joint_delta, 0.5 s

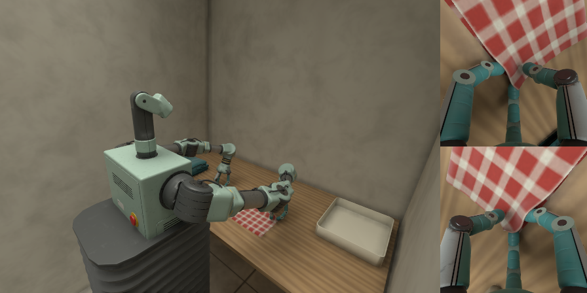R joints 69 16 -62 43 125 -142 79, 562 -214 825, -39 0 -92, 92 0 -39, 30, tips 0 -23 146, 20 12 147, -20 12 147. L joints 80 12 -99 34 143 -119 62, 573 188 825, -39 0 -92, -92 0 39, 30, tips 0 23 147, 20 -12 147, -20 -11 147. Torso joints 356. Base. Camera -260 -601 1531, 68 64 -36, 69 -72 2

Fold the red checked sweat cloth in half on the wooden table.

R499501525512413564449505t500498500i502501500m499501500 L508507505517440567473505t500502500i501499500m498499500
